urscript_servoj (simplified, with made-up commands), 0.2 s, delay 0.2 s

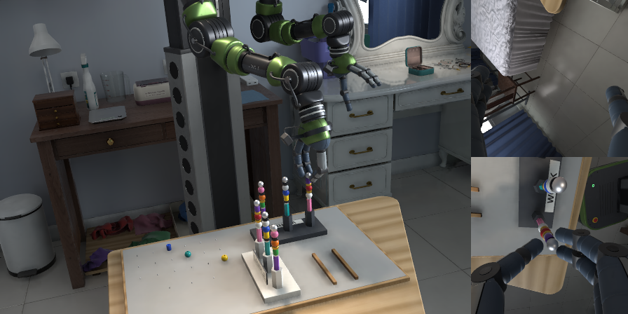R joints -4 26 58 -7 -58 -165, 631 -189 171, -22 3 -97, -96 15 23, 13, tips 0 -16 146, 12 15 147, -12 15 147. L joints 0 -18 119 -2 -100 -3, 438 224 246, 66 0 -76, -75 6 -65, 126, tips 0 75 145, 12 -74 147, -12 -74 147. Torso joints 820. Base. Camera 1452 -957 670, -77 52 -37, 59 81 -9
right: servoj([-0.0660, 0.4461, 1.0180, -0.1174, -1.0048, -2.8826])
right: rq_move(228)
right: set_thumb([0.000, -0.016, 0.146])
right: set_index([0.012, 0.015, 0.147])
right: set_middle([-0.012, 0.015, 0.147])
left: servoj([0.0013, -0.3162, 2.0786, -0.0334, -1.7432, -0.0521])
left: rq_move(0)
left: set_thumb([0.000, 0.075, 0.145])
left: set_index([0.012, -0.074, 0.147])
left: set_middle([-0.012, -0.074, 0.147])
set_torso([0.820])
set_base([0.000, 0.000, 0.0000])

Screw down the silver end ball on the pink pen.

right: servoj([-0.0660, 0.4464, 1.0176, -0.1179, -1.0050, -2.8818])
right: rq_move(255)
right: set_thumb([0.000, -0.008, 0.146])
right: set_index([0.012, 0.007, 0.147])
right: set_middle([-0.012, 0.006, 0.147])
